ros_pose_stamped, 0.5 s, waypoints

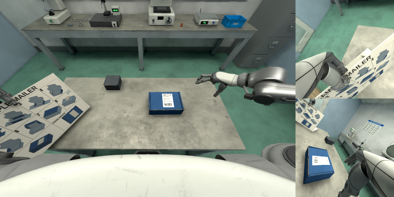R 490 -339 235, 18 17 -97, 67 70 25, 104, tips 9 -10 133, 26 112 135, 7 113 135, -11 44 71. L 366 634 280, -26 -43 -87, -45 -74 50, 0, tips 17 -42 133, 24 -55 135, 9 -54 134, -12 -53 131. Base. Head 0 56. Camera 124 1 677, 56 0 -83, 0 -100 0
right_pose: {position: {x: 0.4898, y: -0.3394, z: 0.2352}, orientation: {x: 0.368, y: 0.921, z: 0.113, w: 0.051}}
right_gripper: {position: 0.1037}
right_thumb: {thumb_x: 0.0087, thumb_y: -0.0104, thumb_z: 0.1329}
right_index: {index_x: 0.0257, index_y: 0.1123, index_z: 0.1348}
right_middle: {middle_x: 0.0067, middle_y: 0.1130, middle_z: 0.1354}
right_ring: {ring_x: -0.0107, ring_y: 0.0438, ring_z: 0.0709}
left_pose: {position: {x: 0.3663, y: 0.6337, z: 0.2798}, orientation: {x: 0.931, y: -0.259, z: -0.071, w: 0.248}}
left_gripper: {position: 0.0000}
left_thumb: {thumb_x: 0.0171, thumb_y: -0.0417, thumb_z: 0.1335}
left_index: {index_x: 0.0242, index_y: -0.0549, index_z: 0.1347}
left_middle: {middle_x: 0.0091, middle_y: -0.0542, middle_z: 0.1341}
left_ring: {ring_x: -0.0118, ring_y: -0.0528, ring_z: 0.1305}
base: {forward: 0.0000, left: 0.0000, turn_left: 0.000}
head: {pan: 0.001, tilt: 0.978}

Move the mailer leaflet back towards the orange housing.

right_pose: {position: {x: 0.4897, y: -0.3395, z: 0.2351}, orientation: {x: 0.368, y: 0.921, z: 0.113, w: 0.051}}
right_thumb: {thumb_x: 0.0088, thumb_y: -0.0105, thumb_z: 0.1332}
right_index: {index_x: 0.0256, index_y: 0.1122, index_z: 0.1350}
right_middle: {middle_x: 0.0068, middle_y: 0.1128, middle_z: 0.1354}
left_pose: {position: {x: 0.3698, y: 0.5947, z: 0.2806}, orientation: {x: 0.879, y: -0.400, z: -0.108, w: 0.237}}
left_gripper: {position: 0.0002}
left_thumb: {thumb_x: 0.0177, thumb_y: -0.0823, thumb_z: 0.1104}
left_index: {index_x: 0.0194, index_y: -0.0310, index_z: 0.1214}
left_middle: {middle_x: 0.0061, middle_y: -0.0466, middle_z: 0.1302}
left_ring: {ring_x: -0.0116, ring_y: -0.0499, ring_z: 0.1292}
base: {forward: 0.0000, left: 0.0002, turn_left: 0.000}
